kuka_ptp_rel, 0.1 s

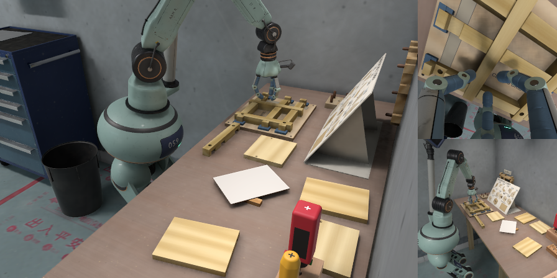R joints -41 18 116 -9 35 138, 317 296 81, 4 6 -100, 0 -100 -6, 38, tips 0 -29 147, 22 13 145, -23 14 146. Torso joints 260. Base. Camera 769 -968 620, -44 76 -48, 87 49 -2

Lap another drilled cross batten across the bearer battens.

PTP_REL {A1 -0.09, A2 -0.93, A3 -0.34, A4 0.21, A5 1.26, A6 -0.19}
GRIP(42.0)
SET_index({index_x 1.0, index_y 0.9, index_z 0.5})
